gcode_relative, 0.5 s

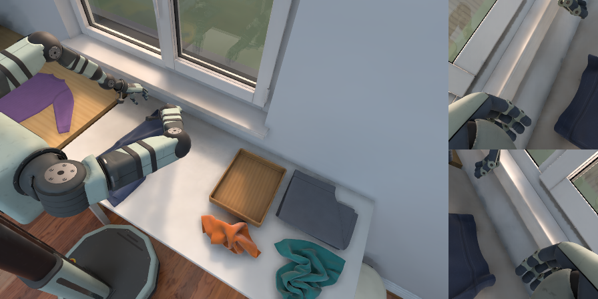R 628 -48 128, 11 8 -99, 91 39 13, 38, tips 13 15 104, 18 65 105, 3 66 105, -10 65 102. L 642 164 130, 13 -2 -99, -92 37 -13, 37, tips 13 -16 105, 18 -65 105, 4 -66 105, -11 -64 102. Base. Camera 1 -624 1028, 54 26 -80, 51 -86 7

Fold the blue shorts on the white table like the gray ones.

T1 G91 G1 X-56.5 Y-52.3 Z11.3 A-4.0 B5.6 C0.8 S23.2
T1 M100 (thumb) 0.1 5.9 -0.2
T1 M100 (index) 0.0 -7.3 -0.1
T1 M100 (middle) 0.0 -6.1 -0.1
T1 M100 (ring) 0.0 -7.8 0.0
T2 G91 G1 X-60.8 Y30.4 Z11.4 A1.5 B5.9 C1.8 S20.4
T2 M100 (thumb) 0.0 -6.7 -0.1
T2 M100 (index) 0.0 7.9 0.0
T2 M100 (middle) 0.0 6.5 0.0
T2 M100 (ring) 0.0 6.9 0.0
